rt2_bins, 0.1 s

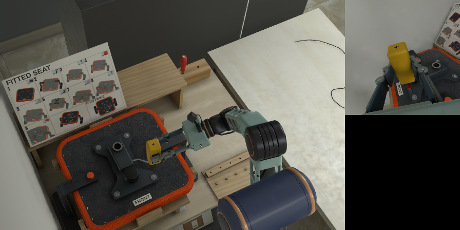R 408 187 452, 18 92 -34, 98 -19 0, 41. Base. Camera -265 526 1865, 46 -27 -84, -47 -88 3

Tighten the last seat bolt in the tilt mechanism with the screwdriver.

0 128 127 122 128 128 128 203 128 128 128
